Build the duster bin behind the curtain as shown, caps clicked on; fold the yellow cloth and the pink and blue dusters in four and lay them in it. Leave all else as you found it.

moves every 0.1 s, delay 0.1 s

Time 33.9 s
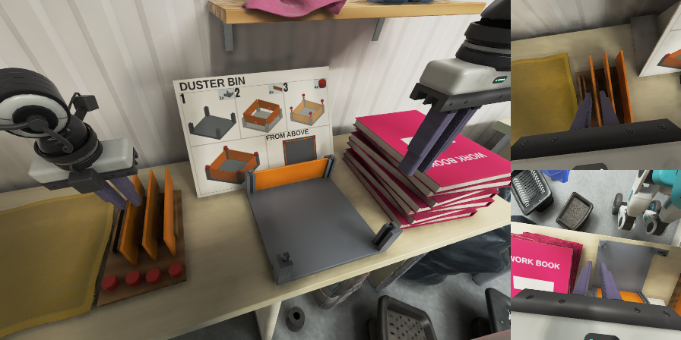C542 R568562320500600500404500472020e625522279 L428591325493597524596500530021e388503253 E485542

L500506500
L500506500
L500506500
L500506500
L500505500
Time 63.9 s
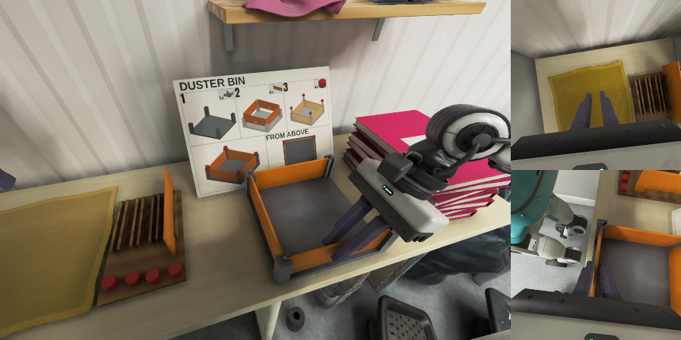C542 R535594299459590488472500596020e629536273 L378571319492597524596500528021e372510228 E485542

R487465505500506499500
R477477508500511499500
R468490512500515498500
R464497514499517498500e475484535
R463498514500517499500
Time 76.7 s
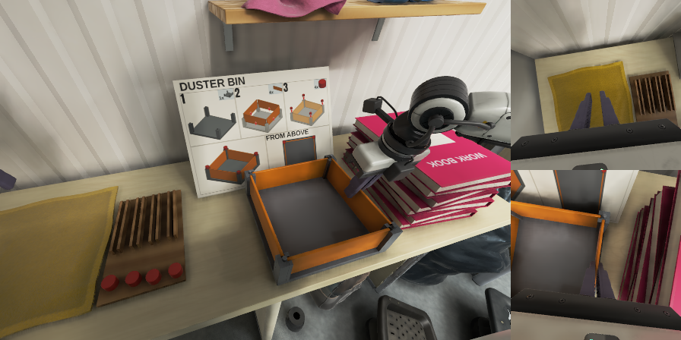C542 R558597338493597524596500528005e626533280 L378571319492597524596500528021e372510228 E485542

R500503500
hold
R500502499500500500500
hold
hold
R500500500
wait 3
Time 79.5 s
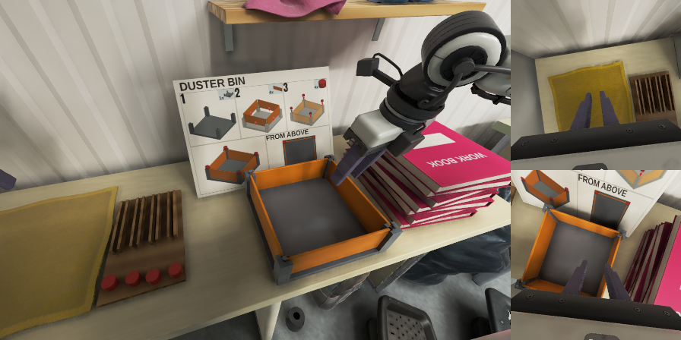C542 R545579332487596524588500547042e621527286 L378571319492597524596500528021e372510228 E485542

R467498486501483501500
R467499485501483501500
R467499485500483501500
R467498485500483501500
R467498485500484501500
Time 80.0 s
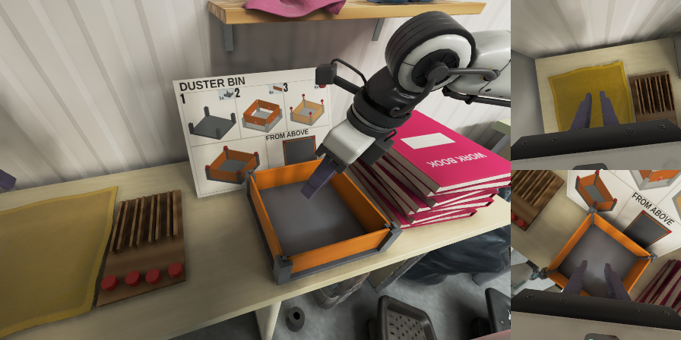C542 R527578324479596520568500573042e613522294 L378571319492597524596500528021e372510228 E485542

R467499485501484501500e480491515
R467499486501483501500e478491515
R467498485500483501500e478493515
R466499485500483502500
R464503484500484502500
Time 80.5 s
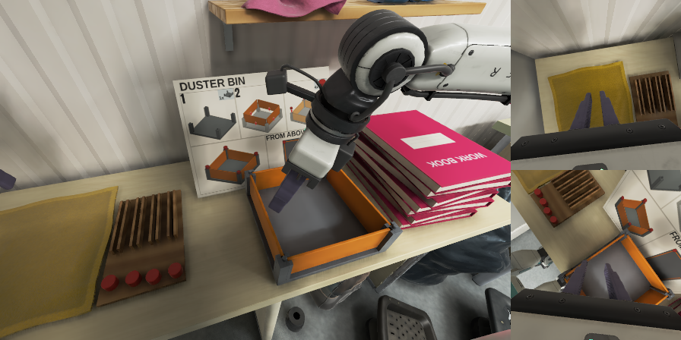C542 R508577316473595513542500591042e602518303 L378571319492597524596501528021e372510228 E485542

R461507483500484501500
R458510483500483501500
R457511482500483502500
R457512482500484502500e460501514
R457512482500484502500
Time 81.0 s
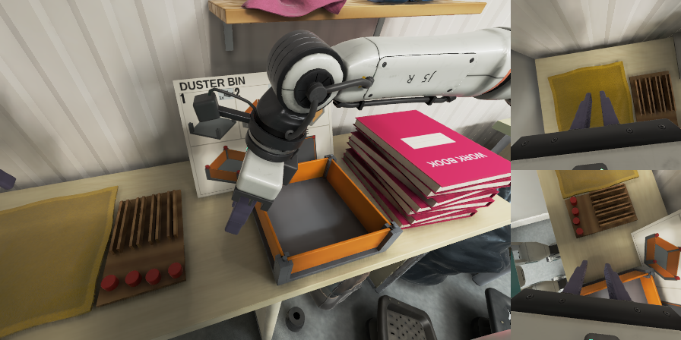C542 R487581306469595503512500599042e583518313 L378571319492597524596501528021e372510228 E485542

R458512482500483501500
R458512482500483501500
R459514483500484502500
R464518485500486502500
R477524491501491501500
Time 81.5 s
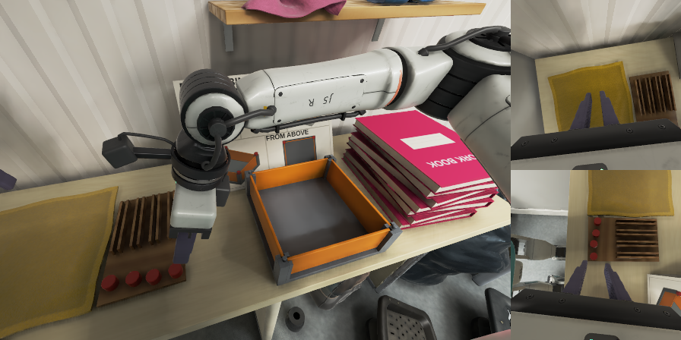C542 R464588296468594493480501598042e559522318 L378571319492597524596501528021e372511228 E485542

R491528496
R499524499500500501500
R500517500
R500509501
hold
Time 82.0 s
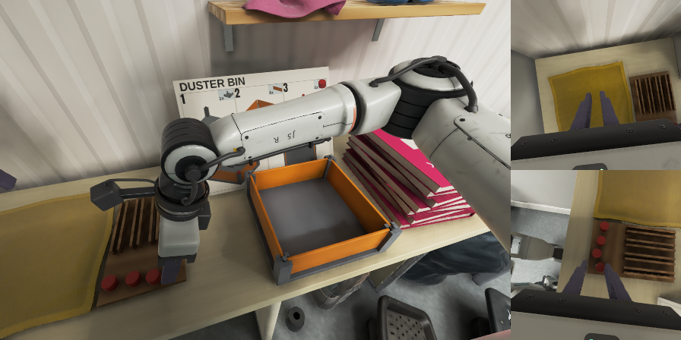C542 R457601294468594491472500596042e552529319 L378571319492597524596500528021e372511228 E485542

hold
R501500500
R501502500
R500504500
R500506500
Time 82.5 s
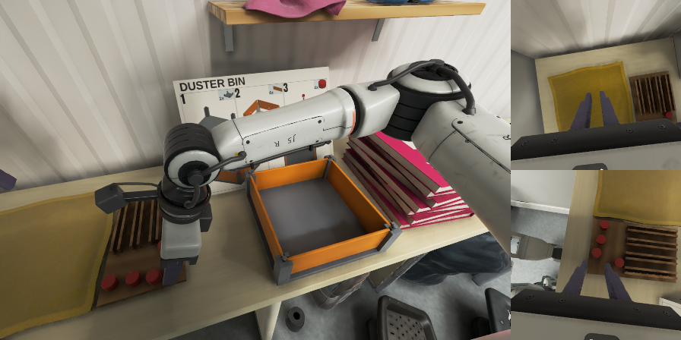C542 R458602294467594491473500596042e552530319 L378571319492597524596500528021e372511228 E485542

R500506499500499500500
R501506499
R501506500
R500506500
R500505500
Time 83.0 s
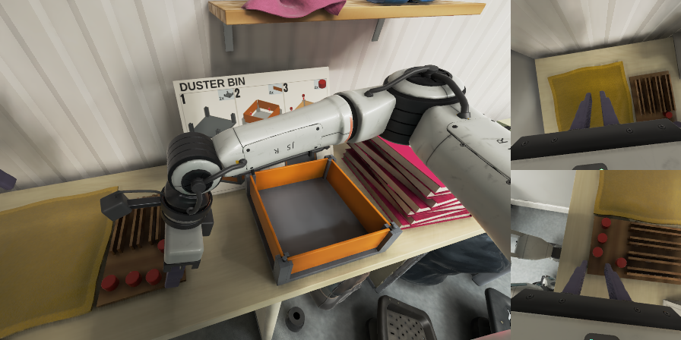C542 R458605294467594490472500596042e552531319 L378571319492597524596500528021e372511228 E485542

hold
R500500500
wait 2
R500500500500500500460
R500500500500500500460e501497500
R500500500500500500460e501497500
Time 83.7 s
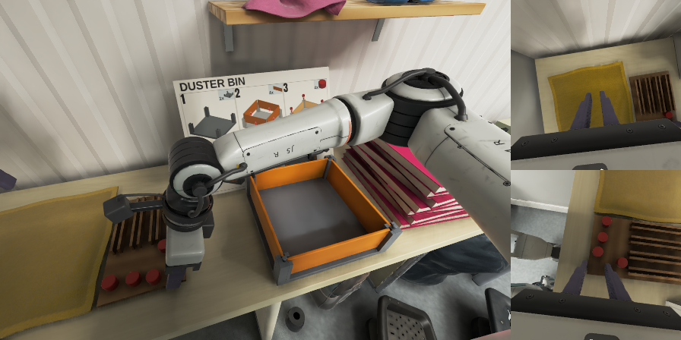C542 R458606294467594490472500596042e552532319 L378571319492597524596500528021e372511228 E485542

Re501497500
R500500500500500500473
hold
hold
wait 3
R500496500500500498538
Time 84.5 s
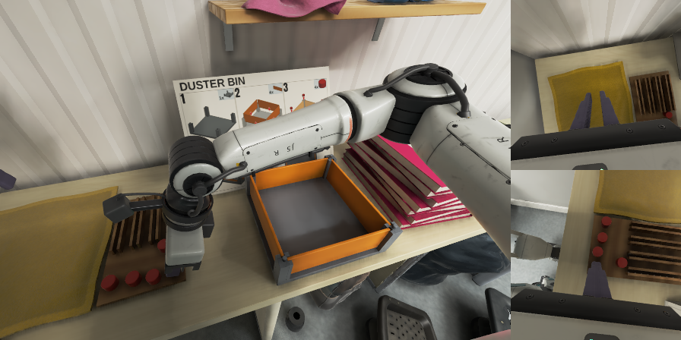C542 R458606294467594491472500596000e552531319 L378571319492597524596500528021e372510228 E485542

R499491499501500496500
R497486499502500494500
R495485499503500491500
R490490498504500487500
R486497496504500485500
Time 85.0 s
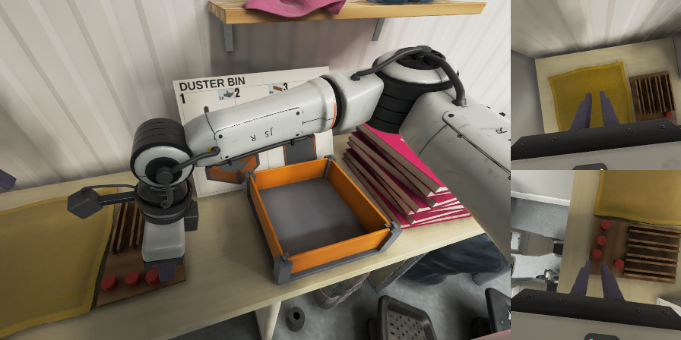C542 R456600293478597494472500596036e545526317 L378571319492597524596501528021e372510228 E485542

R486501495504500486500
R488503496504500488500
R491505497503500493500
R494507498501500497500
R497506500
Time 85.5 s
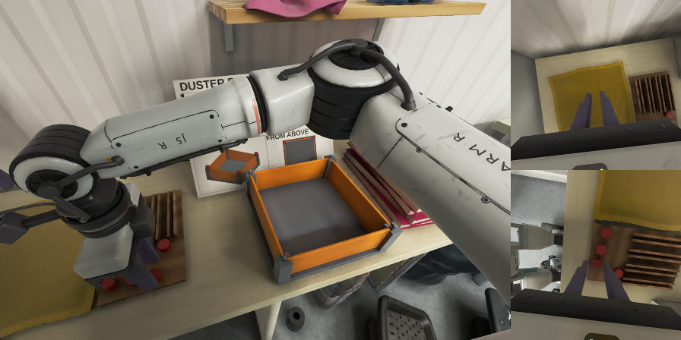C542 R450602291499600500472500596038e523522309 L378571319492597524596500528021e372510228 E485542

hold
R500500500
hold
R500500500
R500502500
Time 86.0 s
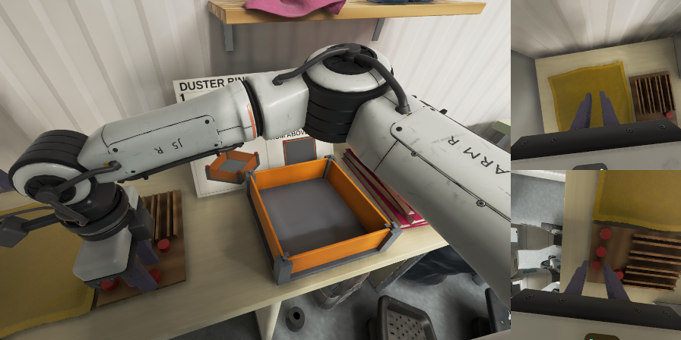C542 R449603291500600500472500596038e522523309 L378571319492597524596500528021e372510228 E485542

R500503500
R500504500
R500506500
R500506500
R500506500500501499500
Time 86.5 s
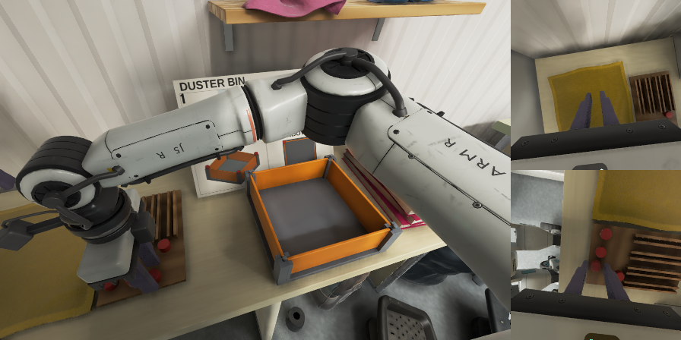C542 R449605291500600500472500596038e522524309 L378571319492597524596500528021e372510228 E485542

R500505500
R500505500501500500500
R500504501
R500503500500500500500
R500501500
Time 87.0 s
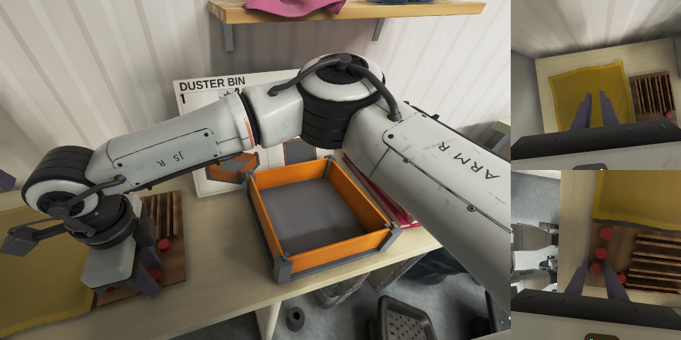C542 R449607291500600501472500596038e521525309 L378571319492597524596500528021e372510228 E485542

hold
hold
R500500500500500500497
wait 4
R500500500500500500497
hold
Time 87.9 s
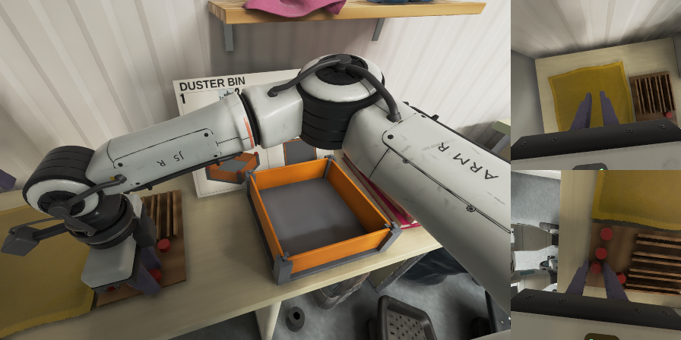C542 R449607291500600500472500596035e521526309 L378571319492597524596500528021e372510228 E485542

R500500500500500500497
hold
R500500500500500500497
hold
R500500500500500500497
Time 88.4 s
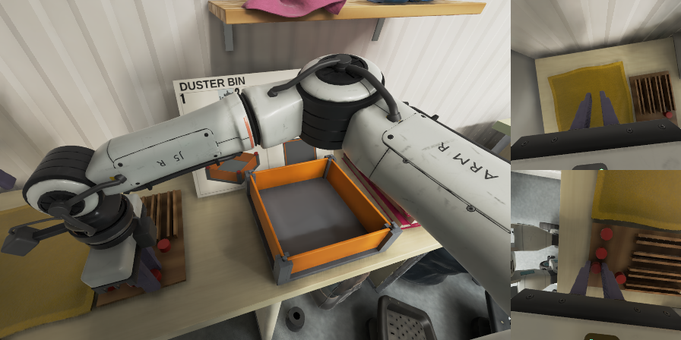C542 R449607291500600500472500596026e521526309 L378571319492597524596500528021e372510228 E485542

hold
hold
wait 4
R501494501
R501486501
R502477501
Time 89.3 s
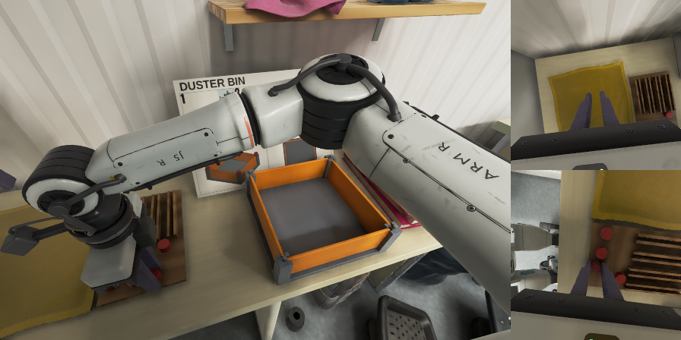C542 R449607291500600500472500596025e521525309 L378571319492597524596500528021e372510228 E485542

R503471500
R504463500
R507459501
R518464503
R530474504500501500500
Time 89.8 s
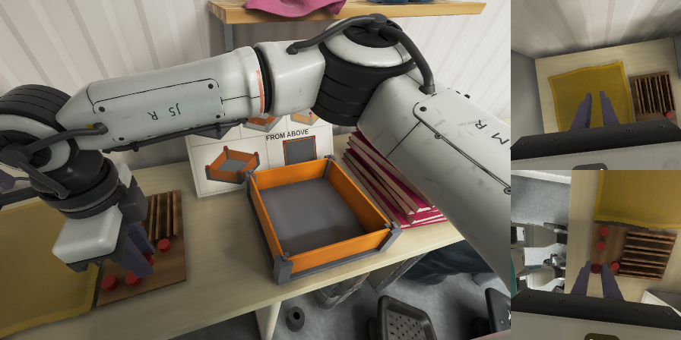C542 R452589292500600500472500596025e525516308 L378571319492597524596500528021e372510228 E485542

R539485506500503500500
R544494506500503500500
R545497506500503499500
R546498506499503499500
R546498506499503499500e545496503
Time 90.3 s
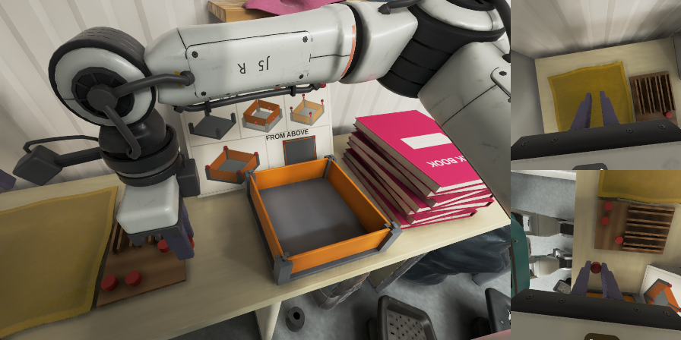C542 R472581295499600501476499597025e545511314 L378571319493597524596500528021e372511228 E485542

R546498507500503499500e546497500
R546497506500503499500
R546498506499503499500
R546498507499503499500
R546498507500503499500
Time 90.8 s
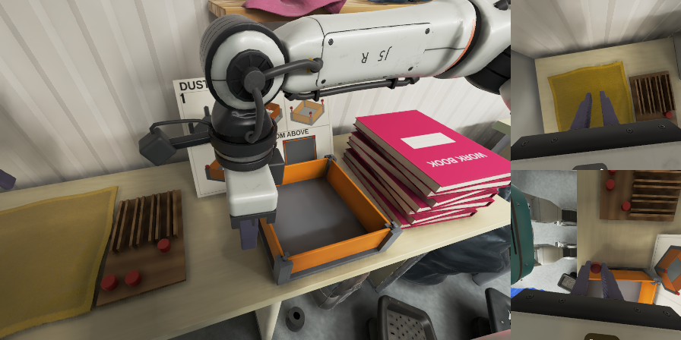C542 R498580298499600500482500598025e572512314 L378571319493597524596500528021e372510228 E485542

R546499506500503499500
R546500506500503499500e547507482
R546501507500503499500e546508478
R546501507500503499500
R546501507500503499500
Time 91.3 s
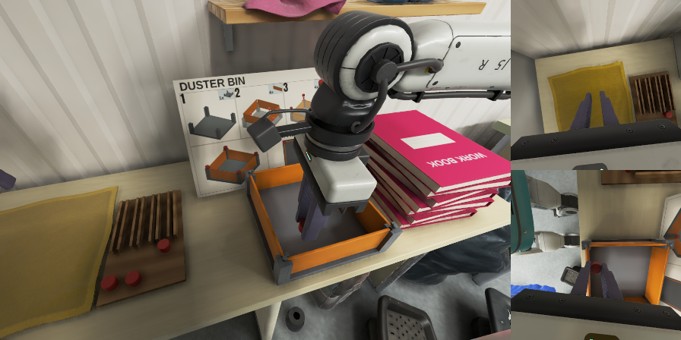C542 R523579302499600500488500599025e598516305 L378571319493597524596500528021e372510228 E485542

R546500506500503500500
R546500506500503499500
R546501507500503499500
R546501507500503499500
R545501506500503499500
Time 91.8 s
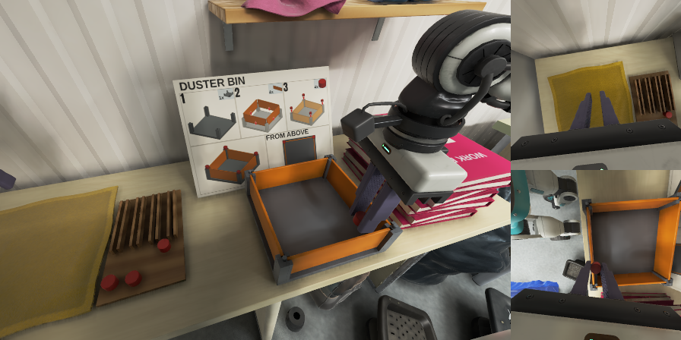C542 R548580306499600500493500600025e620526287 L378571319493597524596500528021e372510228 E485542

R537505506500503499500
R528510505
R516514503500501499500
R506514501
R501508500
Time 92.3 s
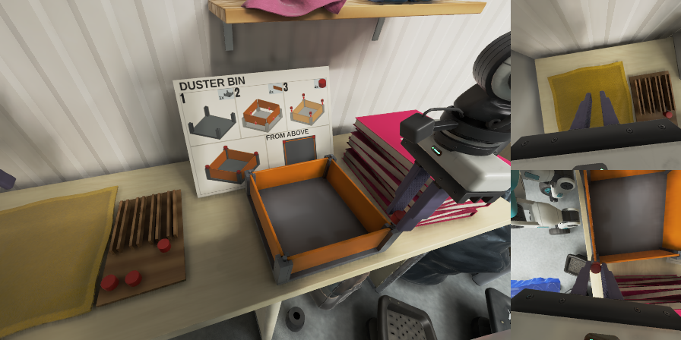C542 R566584308499600500497500600025e630534272 L378571319493597524596500528021e372510228 E485542

R500503500
hold
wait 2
R500500500
hold
R501501500
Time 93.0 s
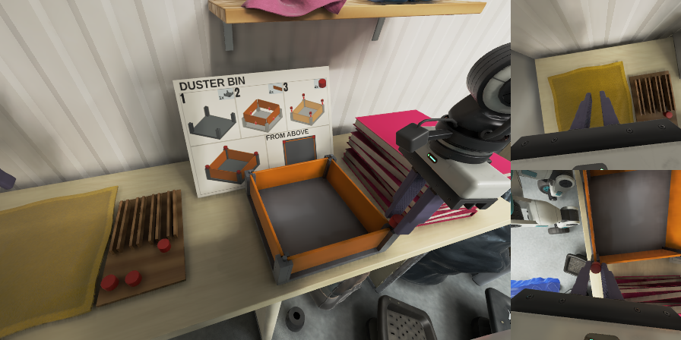C542 R566586308500600500498500600025e630534272 L378571319492597524596500528021e372510228 E485542

hold
R500501500
R499501500
R500502500
hold
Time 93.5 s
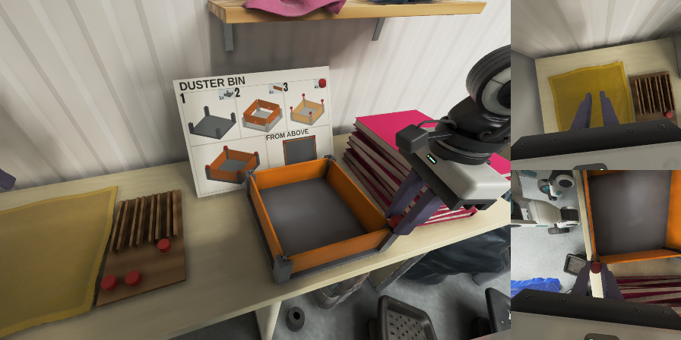C542 R566587308500600500498500600025e630535272 L378571319492597524596500528021e372510228 E485542

R500501500
hold
R500501500
R500502500
hold
R500502500
R500501500
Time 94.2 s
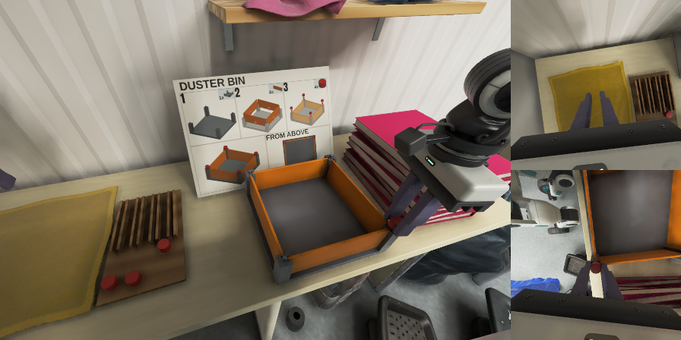C542 R566587308500600500498500600025e630535271 L378571319492597524596500528021e372510228 E485542

R500501500
R500501500
R500501500
R500502500
hold
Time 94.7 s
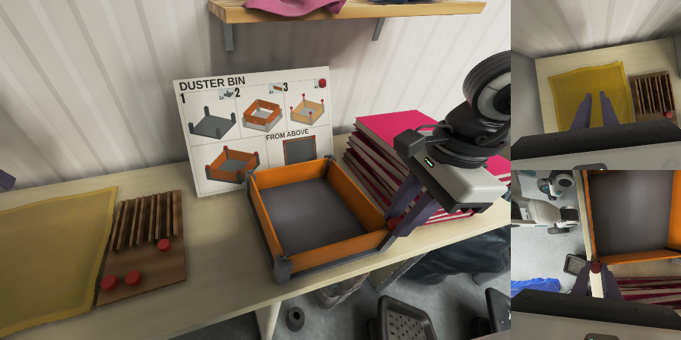C542 R566588308500600500498500600025e630535271 L378571319492597524596500528021e372510228 E485542

R500501500
R500501500
hold
R500502500
hold
R500503500
hold
R500500500
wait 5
R500500500500500500493
hold
hold
R500500500500500500504
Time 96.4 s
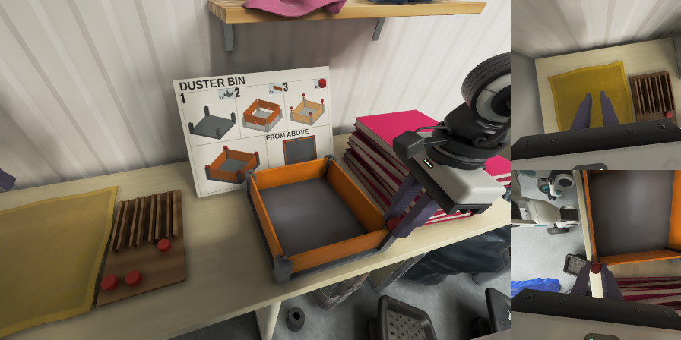C542 R566589308500600500498500600025e630535271 L378571319492597524596500528021e372510228 E485542

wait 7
R500501500
R500502500
R500503500
R500504500
R500505500
R500506500
R500507500
hold
R500508500
hold
hold
R500508500499500500490
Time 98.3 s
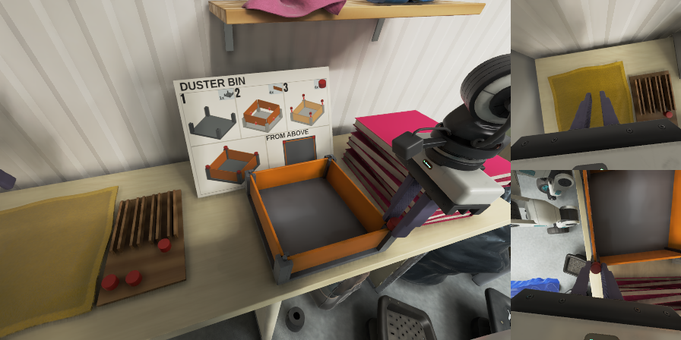C542 R566589309500600500498500600024e630535272 L378571319493597524596500528021e372511229 E485542

R500509500
R500510500
R500511500
R500512500
R500513500
R500514500
R500515500
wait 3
R500516500
R500517500
R500518500
hold
R500519500
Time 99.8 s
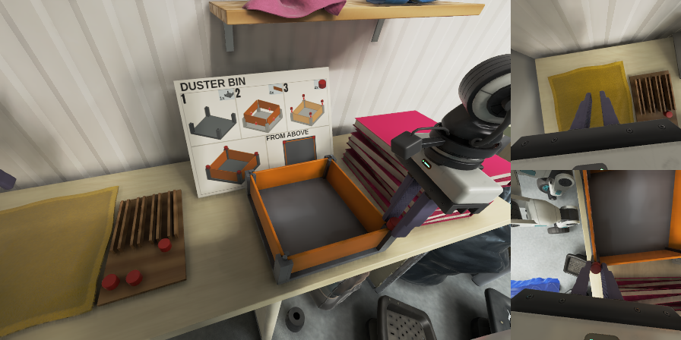C542 R567589309500600500498500600024e630535272 L378571319493597525596500528021e372511229 E485542

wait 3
R500516500
R500513500
R500510500
R500507500
R500505500
R500502500
R500501500
R500499500
R500498500
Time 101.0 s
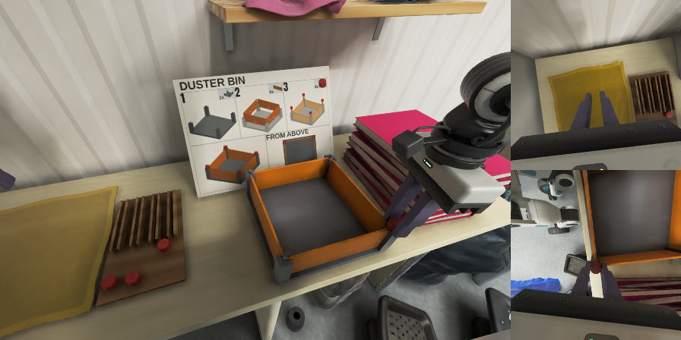C542 R566589308500600500498500600024e630535272 L378571319492597524596500528021e372510228 E485542

R500498500
R500498500
hold
hold
hold
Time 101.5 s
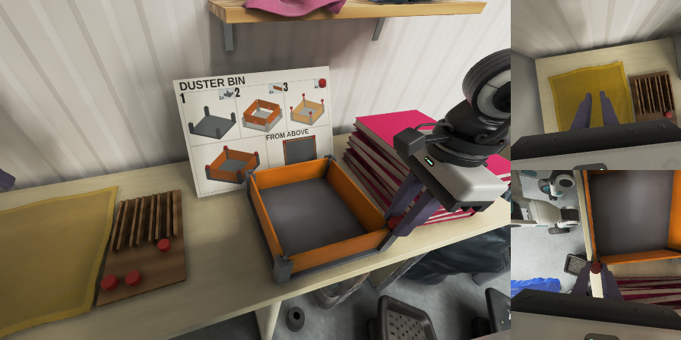C542 R566588308500600500498500600024e630535272 L378571319492597524596500528021e372510228 E485542

R500500500
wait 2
R500501500
R500502500
hold
R501502500
R500502500
R500502500
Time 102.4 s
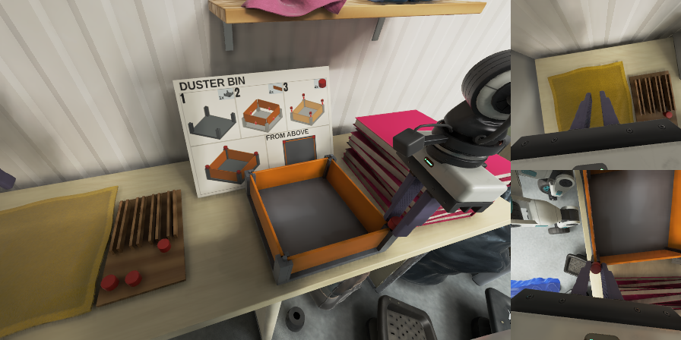C542 R566588308500600500498500600024e630535272 L378571319492597524596500528021e372510228 E485542

hold
hold
hold
R500500500500500500510
R500500500500500500506
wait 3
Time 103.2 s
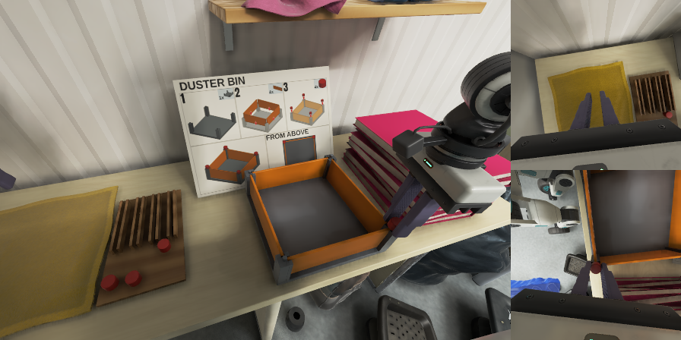C542 R566588308500600500498500600030e630535271 L378571319492597524596500528021e372510228 E485542

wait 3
R500499500
R500497500
R500497500
R500498500
hold
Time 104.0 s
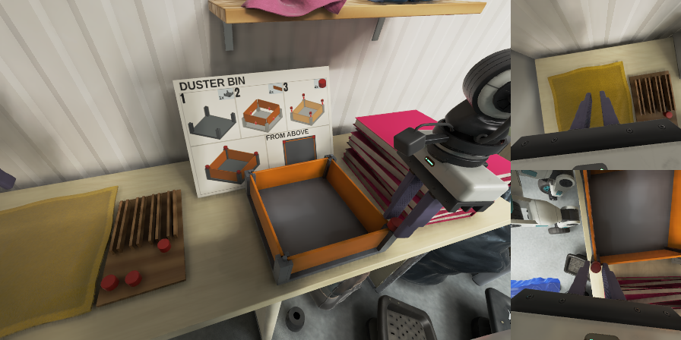C542 R566588308500600500498500600030e630535272 L378571319492597524596500528021e372510228 E485542

hold
hold
R500500500500500500497
R500500500500500500496
hold
R500500500500500500497
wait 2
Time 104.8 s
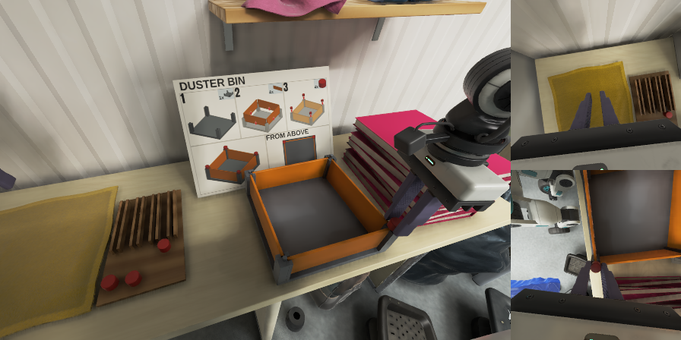C542 R566587308500600500498500600025e630535272 L378571319492597524596500528021e372510228 E485542

hold
hold
R500500500500500500490
R500500500500500500490
R500500500500500500490
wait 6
R500501500
R500502500
R500503500
R500504500
R500505500
R500506500
R500507500
R500508500
R500509500
R500510500
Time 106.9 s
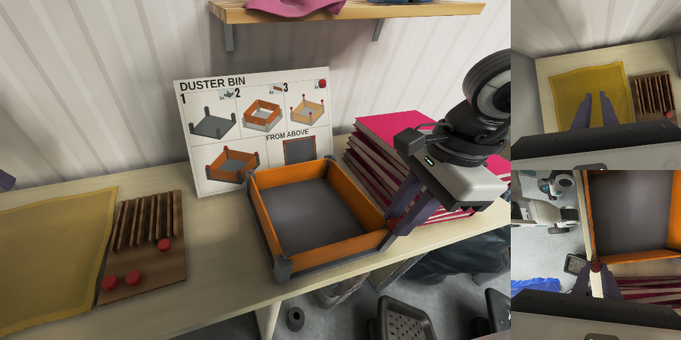C542 R566588309500600500498500600024e630535272 L378571319493597524596500528021e372511229 E485542

R500511500
hold
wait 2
R500511500
R500512500
R501513500
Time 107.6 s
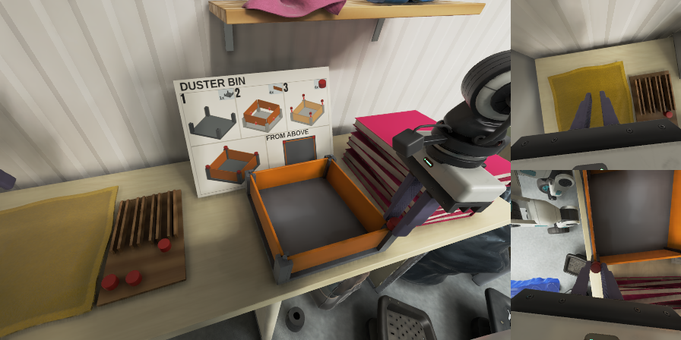C542 R566588309500600500498500600024e630535272 L378571319493597524596500528021e372511229 E485542

hold
R501512500
R501513500
R501513500
R501514500
hold
R501515500
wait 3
R501511500
R501508500
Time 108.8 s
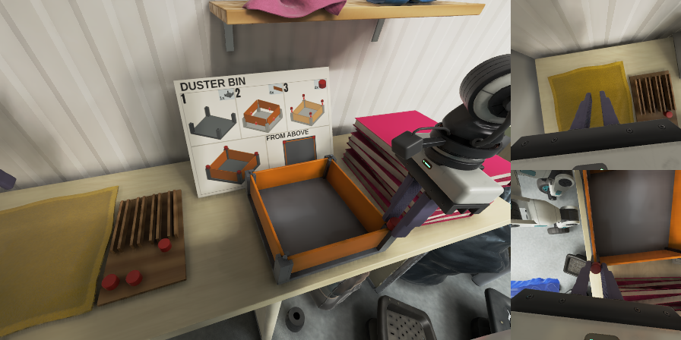C542 R566589309500600500498500600024e630535272 L378571319493597525596500528021e372511229 E485542

R501504500
R501502500
R500501500
hold
hold
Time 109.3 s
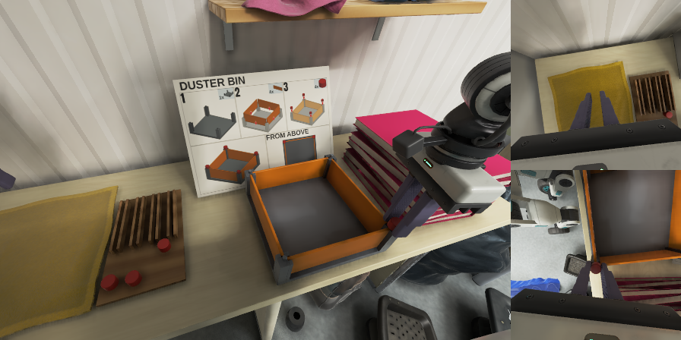C542 R566589308500600500498500600024e630535272 L378571319492597524596500528021e372510228 E485542

hold
R500501500500500500510
R500501500500500500507
hold
hold
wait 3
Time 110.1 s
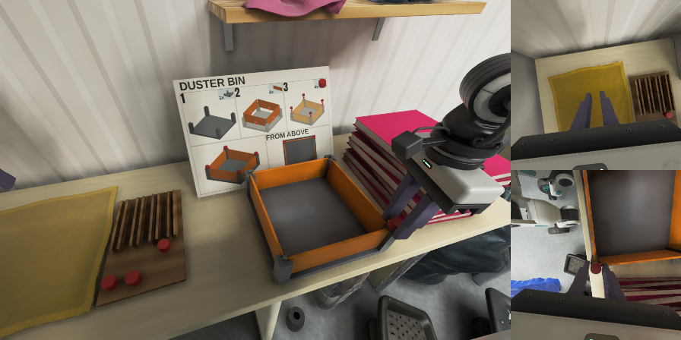C542 R566589308500600500498500600031e630535272 L378571319492597524596500528021e372510228 E485542

hold
R501495500
R501490500501501500500
R500489500
R499490499
R500492500
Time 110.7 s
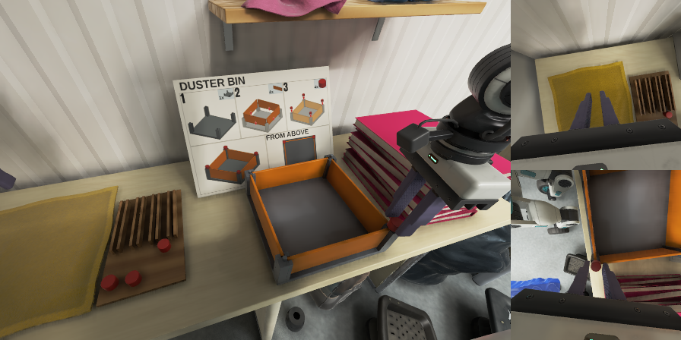C542 R566586308500600501499499600031e630535272 L378571319492597524596500528021e372510228 E485542

hold
R500499500
hold
hold
hold
R500500500500500500495
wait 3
